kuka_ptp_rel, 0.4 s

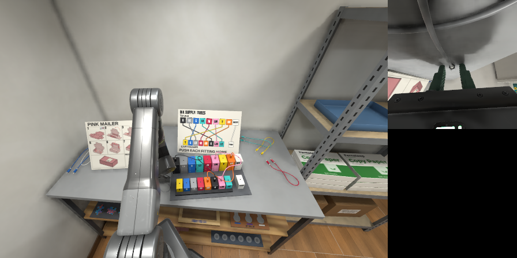R joints 35 67 93 70 55 25, 462 -95 16, 39 67 -63, -87 50 0, 28. Torso joints 538. Base. Head -38 39. Camera -100 -54 791, 62 -48 -62, -61 -79 0

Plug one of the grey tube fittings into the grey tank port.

PTP_REL {A1 -0.15, A2 0.01, A3 -0.08, A4 0.00, A5 0.01, A6 0.24}
GRIP(0.0)
